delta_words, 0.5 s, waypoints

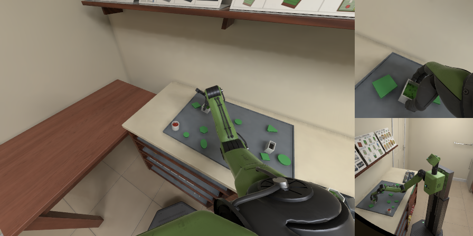R 201 546 598, -15 98 11, 62 0 78, 48, tips 15 14 124, 24 77 126, 6 79 125, -10 40 66. Base. Head -18 48. Camera 592, 0 74 67, 100 0 0

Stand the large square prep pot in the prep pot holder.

R right 4 up 38 near 7 cw 2 close 18t502523496i498489498m499487497r500500495 B500500500 E501500
